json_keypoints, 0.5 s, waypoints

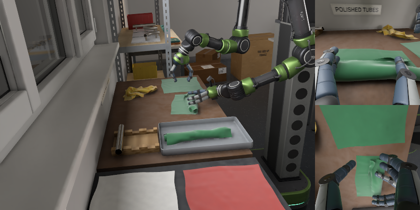R 478 -59 887, 0 0 -100, -100 3 0, 56, tips 0 -37 145, 12 36 146, -12 36 147. L 458 101 839, 97 -15 -21, -17 -98 -9, 126, tips 0 75 146, 12 -74 146, -12 -74 146. Base. Camera 677 1422 1370, -3 -92 -39, -100 6 -7
{"right": {"points": [478.4, -59.6, 1007.1, 515.8, -60.5, 887.0, 440.2, -58.0, 887.2], "thumb": [0.0, -36.7, 145.3], "index": [11.5, 36.0, 146.5], "middle": [-11.5, 36.0, 146.5]}, "left": {"points": [341.9, 119.3, 863.8, 445.5, 29.6, 832.8, 470.4, 173.0, 845.4], "thumb": [0.0, 75.4, 145.8], "index": [11.5, -74.2, 146.3], "middle": [-11.5, -73.9, 146.3]}, "base": [0.0, 0.0, 0.000]}

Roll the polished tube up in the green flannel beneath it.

{"right": {"points": [478.7, -58.9, 1007.8, 516.1, -59.8, 887.6, 440.3, -57.7, 888.0], "thumb": [0.0, -37.2, 145.3], "index": [11.5, 36.3, 146.4], "middle": [-11.5, 36.2, 146.5]}, "left": {"points": [357.9, 118.3, 859.8, 461.5, 28.6, 828.7, 486.4, 172.0, 841.5], "thumb": [0.0, 75.0, 146.0], "index": [11.5, -74.1, 146.3], "middle": [-11.5, -73.7, 146.4]}, "base": [0.0, -0.3, 0.000]}
